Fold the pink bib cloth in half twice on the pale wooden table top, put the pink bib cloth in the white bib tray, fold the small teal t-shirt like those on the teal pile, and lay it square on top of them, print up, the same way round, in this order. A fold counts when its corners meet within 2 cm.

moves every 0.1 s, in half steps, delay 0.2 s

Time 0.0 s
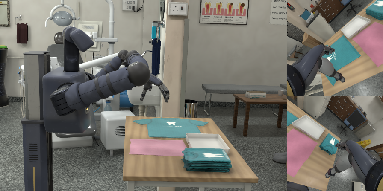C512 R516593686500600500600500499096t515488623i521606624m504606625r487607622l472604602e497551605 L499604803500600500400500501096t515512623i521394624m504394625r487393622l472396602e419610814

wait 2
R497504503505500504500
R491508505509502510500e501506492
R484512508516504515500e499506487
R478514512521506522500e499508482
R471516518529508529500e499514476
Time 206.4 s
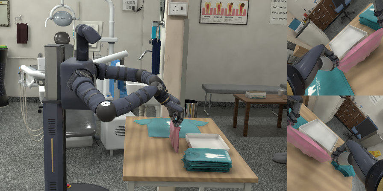C512 R546633715506600501599493513000t515545624i522552626m506546624r487547622l473549609e459604658 L548636766506600499401506511000t516459625i522446627m506451626r488453621l472451609e502593849

R474526500502500494500 L478524502499500493500
R474526500500500494500 L476524501499500493500
R472526499500500494500 L474524500499500493500e498510506
R471524501500500494500 L474522500499500493500
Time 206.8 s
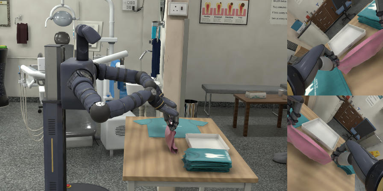C512 R540639715511599502599489513000t515545624i522552626m506546624r487547622l473549609e453604654 L543642766511599499401511511000t516459625i522446627m506451626r488453621l472451609e501597851

R471524501500500494500 L474520500500500494500
R472524499500500494500 L474522500500500494500
R472524499501500492500 L474522500500500494500
R472524499501500492500 L474522500499500493500
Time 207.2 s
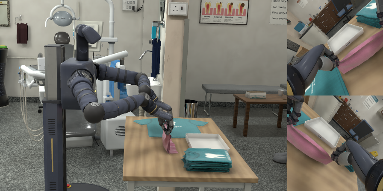C512 R534645715516599502598484513000t515545624i522552626m506546624r487547622l473549609e446604652 L538646766517599498402517511000t517459625i522446627m506451626r488453621l472451609e500600851

R471524501502500494500 L474522500499500493500
R471526501502500494500 L473524502500500494500
R472526499501500492500 L474522500499500493500
R472526499501500492500 L474524500499500493500e497512497
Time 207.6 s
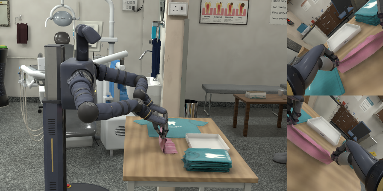C512 R528650716522598503597478513000t515545624i522552626m506546624r487547622l473549609e440603650 L532651766522598498403522511000t517459625i522446627m506451626r488453621l472451609e499604851

R472526499500500494500 L476524501500500494500
R472524499500500494500 L476524501500500494500
R472524499500500494500 L474524500499500493500
R471524501501500492500 L474522500499500493500
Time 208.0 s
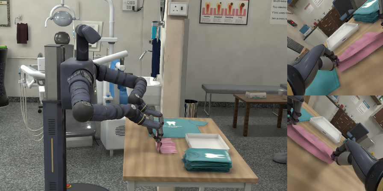C512 R522656715527596504595473513000t515545624i522552626m506546624r487547622l473549609e435602648 L527657766527596497404527511000t517459625i522446627m506451626r488453621l472451609e498607851

R471524501501500492500 L474520500499500493500
R470522499500500494500 L471520501499500493500
R470520501500500494500 L471520501500500494500
R471518501500500494500 L474516500500500494500
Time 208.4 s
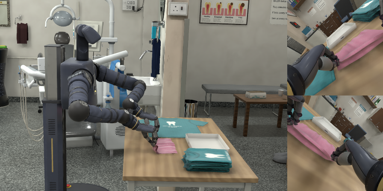C512 R516661715533594504594467512000t515545624i522552626m506546624r487547622l473549609e431601647 L521661766532595496406533511000t517459625i522446627m506451626r488453621l472451609e497612850

R475516498 L476514501500500496500e497508490
R481512499501500498500 L482510501499500497500
R487506501502500496500 L487506499501500498500
R493502501
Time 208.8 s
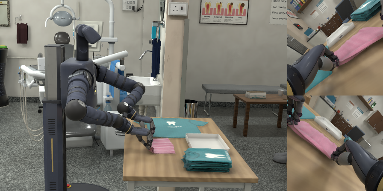C512 R510665715536593505592463512000t515545624i522552626m506546624r487547622l473549609e428600647 L516665766536593496408537511000t517459625i522446627m506451626r488453621l472451609e496614848

L497502501
hold
hold
hold
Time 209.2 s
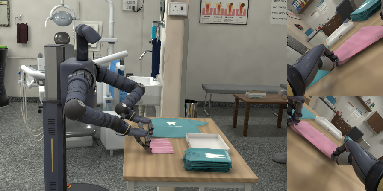C512 R509665716538593505592462512000t515545624i522552626m506546624r487547622l473549609e428600647 L514666766537593496408537511000t517459625i522446627m506451626r488453621l472451609e496615848

R498500499 L497498501
R494500500 L496498500
R489500500 L491500501
R487500501 L487500501
R485498500 L483498500
R483498500 L483498500
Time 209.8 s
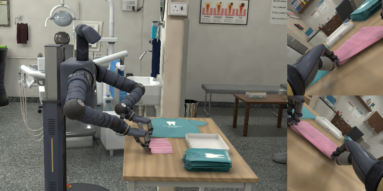C512 R508665716538593505592462512000t515545624i522552626m506546624r487547622l473549609e427598647 L513665767537593496408537511000t517459625i522446627m506451626r488453621l472451609e496616847

R481498499 L483498500
R482500501 L482498501
R484500502 L482500501
R485498500 L485500500
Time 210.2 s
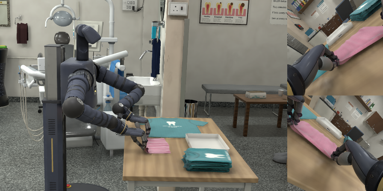C512 R504665715538593505592462512000t515545624i522552626m506546624r487547622l473549609e426596646 L509665766537593496408537511000t517459625i522446627m506451626r488453621l472451609e495617846

R490498498 L489500500
R494500500 L492500499
R496500500
hold
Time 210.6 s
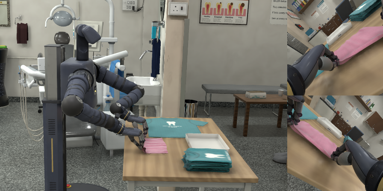C512 R501665716538593505592462512000t515545624i522552626m506546624r487547622l473549609e425595646 L506665767537593496408537511000t517459625i522446627m506451626r488453621l472451609e495618846

hold
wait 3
L501500503
hold
hold
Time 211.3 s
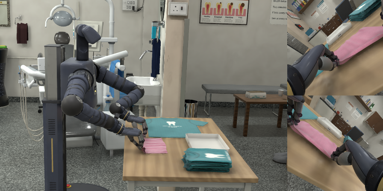C512 R501665716538593505592462512000t515545624i522552626m506546624r487547622l473549609e425594646 L506665767537593496408537511000t517459625i522446627m506451626r488453621l472451609e495618846

hold
Rt504529484i497482491m499494496r500502500l499502500 Lt503467483i498520491m499510494r499498501l500498500
Rt502510495i499496497m498505500r500508500l499507501 Lt500486493i499506496m498497498r499492501l499491501
Rt500487500i499512500m498518501r500518500l499520501 Lt499509499i500490499m499484499r499482501l499481501
Rt500481501i500515500m498522501r500519500l500521500 Lt499518500i501485499m500480500r500480500l500479500
Rt499474502i498517499m499520503r501513500l501515499 Lt499522501i500485499m501482500
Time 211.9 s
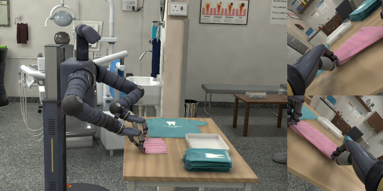C512 R501665716538593505592462512000t515546623i523553626m506548624r487551622l472554610e425594646 L506665767537593496408537511000t516458624i520444626m503449626r487448622l472446610e495618846

Rt499484501i499510500m499510501r500509500 Lt499514501i500491500m500491500r501492499l501494499
Rt500494500i499504500 Lt500504500m500498500l500498499
Rm500501499l500501500
Rt500501500 Li500501500l500499500
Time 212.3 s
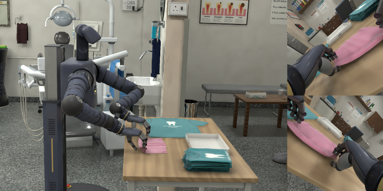C512 R501665716538593505592462512032t515523625i521571626m504569626r488569622l472572609e425594646 L506665767537593496408537511033t515478624i521429625m504429625r487430622l472428610e495618846

hold
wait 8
Re511492500
Le503494497
hold
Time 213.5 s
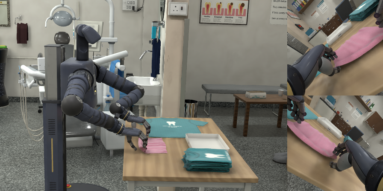C512 R501665716537593505592462512032t515523625i521570626m504570625r487571622l472572609e426594646 L506665767537593496408537511032t515477624i521430625m504430625r488429621l472427609e495618846

hold
Re504496500
hold
Re510490497
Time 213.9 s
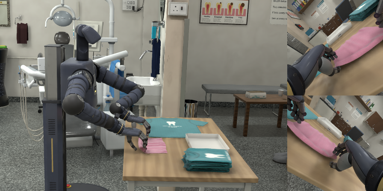C512 R501665716537593505592462512032t515523625i521570626m504570625r487571622l472572609e427593646 L506665767537593496408537511032t515477624i521430625m504430625r488429621l472427609e495617845

hold
hold
hold
R497496501e505492498 L498494499
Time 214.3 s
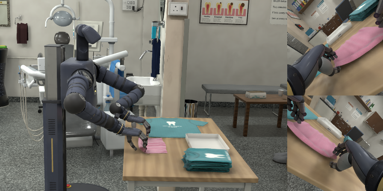C512 R501665716538592505592462512032t515523625i521570626m504570625r487571622l472572609e428592646 L506665767537593496408537511032t515477624i521430625m504430625r488429621l472427609e495617845

R494490500 L494488500
R492480499 L489480500
R487478499 L488474502
R493472497500492500500 L491472505499508497500
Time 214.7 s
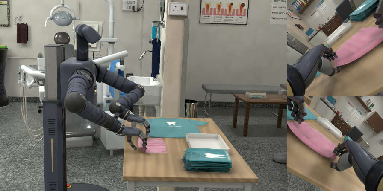C512 R500663715538593505592462512032t515523625i521570626m504570625r487571622l472572609e427590646 L505663767537593496408537511032t515477624i521430625m504430625r488429621l472427609e495617845

R498470495501480498500 L499474508499520497500
R505470489501474498500 L503476514499528497500
R509472484501472498500 L503478519499532497500e507454561
R510476480501470498500 L504480521498532499500e503450568
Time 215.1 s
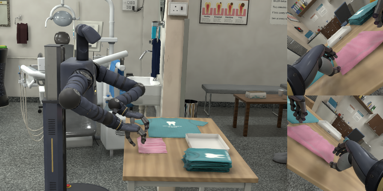C512 R499657715537592509590461521032t515523625i521570626m504570625r487571622l472572609e419583645 L504657768537592492410538520032t515477624i521430625m504430625r488429621l472427609e497612852

R514480477501470498500 L507482525500530500500
R515482478501472498500 L509486525501530498500
R516488483501472498500 L510490523499532497500
R517492485503472499500 L511494520496532498500
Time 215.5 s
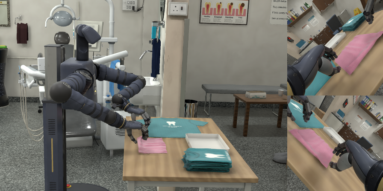C512 R501652710536592517583460540032t515523625i521570626m504570625r487571622l472572609e412579646 L505653772536592483417539540032t515477624i521430625m504430625r488429621l472427609e496601867

R519496486503472499500 L512496518496530498500e477466562
R520498489503474497500 L513498516496530498500e475470557
R522500489503474497500 L515502517496530498500e473474556
R525500491503474499500 L517502516494530498500e473478551
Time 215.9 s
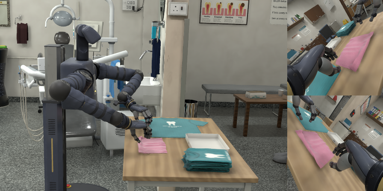C512 R505651707532591526572459556032t515523625i521570626m504570625r487571622l472572609e414579645 L508652776532591473430542558032t515477624i521430625m504430625r488429621l472427609e491594881

R528504490503474499500 L520502515494532498500e474480541
R530504491503474497500 L522504515494532500500
R532504491503474497500 L524506514496530500500
R533506492503476499500 L527506513496530498500
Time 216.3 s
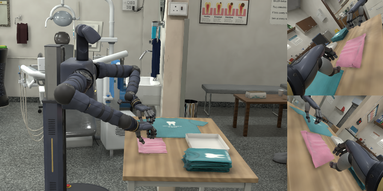C512 R510651705528590534558456568032t515523625i521570626m504570625r487571622l472572609e421584645 L512652779526589463447545572032t515477624i521430625m504430625r488429621l472427609e485590890

R538508492503476499500 L529506514494530498500
R540508492503474499500 L530510512494530498500
R541512495503474499500 L531512513494530498500
R543516494503474497500 L532514511496532498500
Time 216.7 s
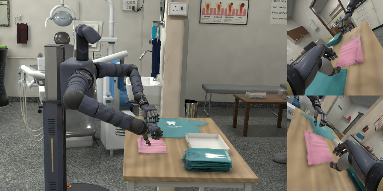C512 R518652704522588541543453577032t515523625i521570626m504570625r487571622l472572609e432590646 L517654782518588455465548580032t515477624i521430625m504430625r488429621l472427609e482592894

R545516495503474497500e566544523 L535516510496532498500
R545516497503476499500 L533516509494528498500
R539520499501480498500 L530516510496524498500
R532514500501484498500 L524514505496520498500
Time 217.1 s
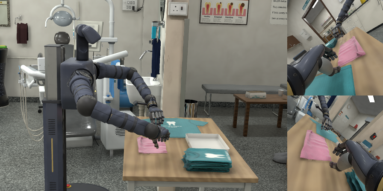C512 R527656703514587547526451583032t515523625i521570626m504570625r487571622l472572609e447599651 L525657784508586450485551585032t515477624i521430625m504430625r488429621l472427609e483598891

R522512498500488500500 L518510503498514499500
R513508499500494500500 L510506502498508499500
hold
hold
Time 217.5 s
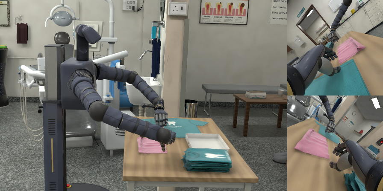C512 R534659702509586549516450585032t515523625i521570626m504570625r487571622l472572609e456603656 L530660785502585447497553585032t515477624i521430625m504430625r488429621l472427609e485602887

L500498500500500500500
hold
Rm500501500 Lt500501500i500499500m500499500r500499500l500499500
R499498502498498499500t500491500i500508500m500509500r500509500l500508500 L497498497502500501500t500505500i500495500m500495500r500495500l500495500
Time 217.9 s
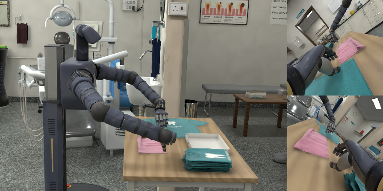C512 R534659703509586549516450585032t515523625i521570626m504570625r487571622l472572609e456603656 L529660785501585447498553585032t515477624i521430625m504430625r488429621l472427609e485602887

R498494506t500483500i500517500m500517501r500516500l500517500 L495494491504500500500
R497490512496498500500t500481500i500519500m500518501r501516500l501516500 L488492487506500500500
R495486517493496501500m500513500r500513500 L484488481508498501500
R495482522491494501500l500505498 L480484475511498500500
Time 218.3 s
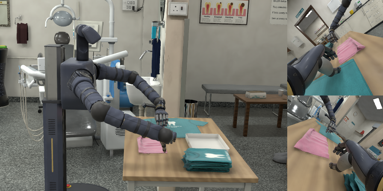C512 R534658703509587548515451586054t515513625i521582626m504581626r487582622l472585610e456602655 L529659784501586449498551586040t515481624i521426625m504426626r488425621l472423609e486599887

R494482526488494502500 L477484471511498500500
R493484527488494502500 L476486469513498501500
R495484528489494500500 L476488469513498501500
R495486528488494502500 L476488469513498501500
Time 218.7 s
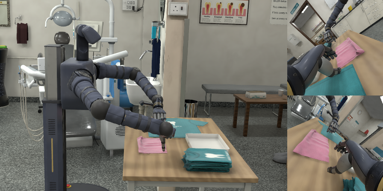C512 R532655708506591542512458590072t515503625i521590626m504591625r487591622l473590609e456599655 L524657778502589455496545589041t515482624i521425625m504425626r488425621l472422609e490590883

R494488530488494502500 L476490469513498501500
R493490532489494500500 L477492467513498501500
R494490530489494500500 L479492468514498502500
R496492531488494502500 L479494468514500502500
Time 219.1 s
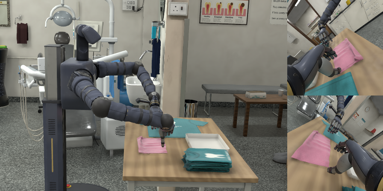C512 R531652714504594534508466594073t515503625i521590626m504591625r487591622l473590609e458597655 L519654772502593464495536593041t515482624i521425625m504425626r488425621l472422609e495579875

R496494531488492502500 L479496468513500499500
R495496533488492502500 L479496468513498499500
R495498533488494502500 L479496468513498501500
R495498535489494500500 L479500466513498501500
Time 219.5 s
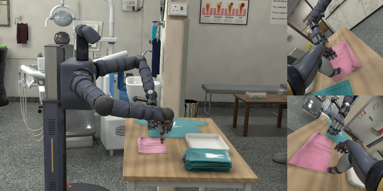C512 R530651721501597526503474597073t515503625i521590626m504591625r487591622l473590609e462596657 L514653765502597474494526596041t515482624i521425625m504425626r488425621l472422609e498567861

R496500535489494500500 L478502465511498500500
R497502540489496500500 L476504462511498500500
R496506542490496498500 L475506460511500500500
R495508543490494498500 L475508460511500500500
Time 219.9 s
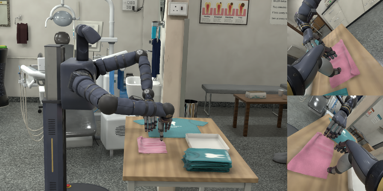C512 R529651728500599517499483599073t515503625i521590626m504591625r487591622l473590609e466595660 L509654757501599483492517598041t515482624i521425625m504425626r488425621l472422609e498558846

R496510542489494500500 L477510460511500500500
R496512542489494500500 L481514462510498502500
R498512538489496500500e530492523 L481516466510498502500
R498512532490496498500 L485516472511500500500
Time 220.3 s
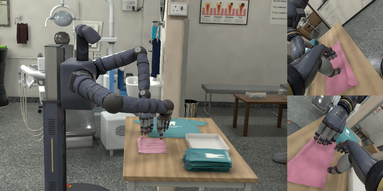C512 R528653737499600509494491599073t515503625i521590626m504591625r487591622l473590609e472594664 L504656749501600492492508599041t515482624i521425625m504425626r488425621l472422609e496553830

R498514525490494498500 L491516479511500500500
R499518519494496500500 L495522487
R501524513 L499532493503500499500
R501526509 L501536498
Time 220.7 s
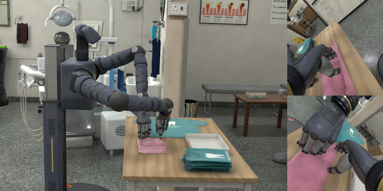C512 R528656744500600501490499600073t515503625i521590626m504591625r487591622l473590609e477594668 L502660743500600499491501600041t515482624i521425625m504425626r488425621l472422609e493552819

R500518504 L500532500
R497510501 L498526499
R498506499498500499500 L498518499500500500500
R500502500 L498510499
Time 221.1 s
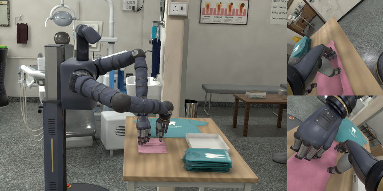C512 R528661745500600501491499600073t515503625i521590626m504591625r487591622l473590609e477595669 L502667743500600500491500600041t515482624i521425625m504425626r488425621l472422609e495558817

Lm500499500
L499504502
hold
Li500499500
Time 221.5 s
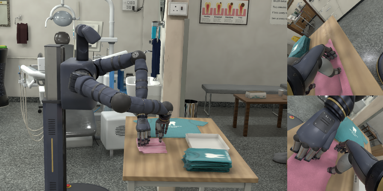C512 R528661745500600500490500600073t515503625i521590626m504591625r487591622l473590609e478595669 L502669743500600500491500600041t515482624i521425625m504426625r488425621l472422609e495559817

hold
Lt500499501
Lt500495500i500504500m500504500r500505500l500504500
hold
Lt500494500i500504500m500504500r500505500l500504500
Li500504500m500504500r500505500l500504500
Lt500496500i500504500m500504500r500505500l500505500
Lt500495500i500504500m500504500r500505500
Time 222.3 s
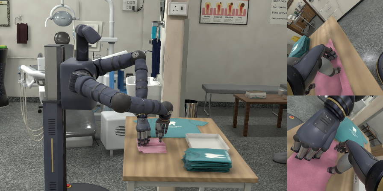C512 R528661745500600500491500600073t515503625i521590626m504591625r487591622l473590609e478595669 L501669743500600500491500600034t515478624i521429625m504429625r488430621l472426609e495559816

Lt500494499i500504500m500504500r500505500l500505500
Li500504500m500504500r500505500l500505500
Lt501494500i500504500m500504500r500505500l500506500
Li500504500m500504500r500505500l500506500
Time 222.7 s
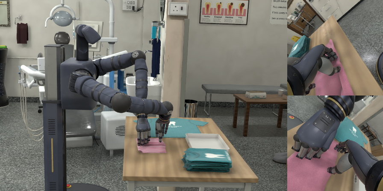C512 R528661745500600500491500600073t515503625i521590626m504591625r487591622l473590609e478595669 L501669743500600500491500600026t514474624i521434625m504434625r488436621l472432609e495559816

Lt500496500i500504500m500504500r500505500l500506500
Lt500495500i500504500m500504500r500505500l500506500
Lt500494500i500504500m500505500r500505500l500506500
Li500504500r500505500l500506500
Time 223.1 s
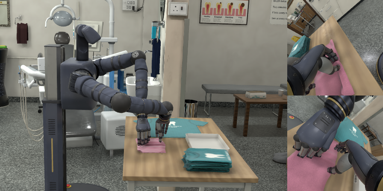C512 R528661745500600500491500600073t515503625i521590626m504591625r487591622l473590609e478595669 L501669743500600500491500600017t515471625i521438625m504439625r488442622l472440610e495559816

Lt500494500i500505500m500505500r500505500l500506500
Lt500493499i500505500m500505500r500505500l500506500
Lt500492499i500505500m500505500r500505500l500505500
Lt500497499i500505500m500506500r500504500
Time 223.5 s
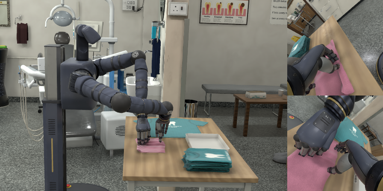C512 R528661745500600500491500600073t515503625i521590626m504591625r487591622l473590609e478595669 L501668743500600500491500600009t515467625i521443625m504443626r488448622l472447610e495559816

Li500506499m500501499
Li500507499
Li500506499
Lt500494498i500502499m500502499
